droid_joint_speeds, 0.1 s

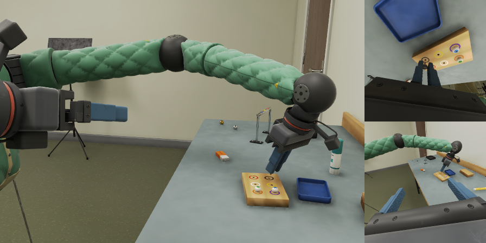R joints 15 50 19 135 -73 69 -25, 556 -315 249, 42 87 -24, 91 -40 14, 110. L joints 99 12 -105 66 -73 105 6, 887 9 54, -28 27 -92, -72 -70 2, 12. Torso joints 536. Camera 738 -768 359, -9 96 -25, 100 10 0

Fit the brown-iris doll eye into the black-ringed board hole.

[0.00, 0.00, 0.00, 0.00, 0.00, 0.00, 0.00, 0.00, -0.03, 0.00, -0.01, -0.01, -0.02, -0.02, 0.00, 0.92, 0.000]
